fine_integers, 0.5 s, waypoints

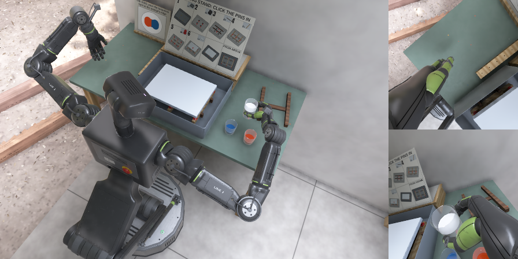R 426 -377 981, 24 81 -53, 96 -28 -1, 46, tips 15 16 124, 23 76 125, 6 77 125, -10 43 56, -22 41 51. L 388 341 1013, 9 -78 -62, -15 -62 77, 28, tips 56 -103 74, 27 -143 97, 4 -150 106, -17 -145 98, -40 -123 85. Base. Camera -415 -460 2002, 51 21 -84, 46 -89 6
42621,-37705,98053,-18673,-13939,-10290,4601,1462,1565,12423,2319,7630,12545,646,7703,12510,-1006,4304,5572,-2195,4142,5100,38756,34112,101285,22365,-1138,1821,2830,5559,-10347,7450,2689,-14328,9706,434,-15027,10606,-1748,-14461,9783,-3960,-12285,8492,0,0,0

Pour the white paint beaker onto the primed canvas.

43766,-25394,98054,-17046,-15258,-9455,3181,1612,3332,12128,2240,6682,12417,633,6844,12311,-1019,4333,5557,-2119,4057,5187,38749,34149,101276,22339,-1131,1904,2794,5608,-10364,7423,2629,-14267,9749,434,-15296,10154,-1759,-14424,9805,-3943,-12280,8498,-2,12,1
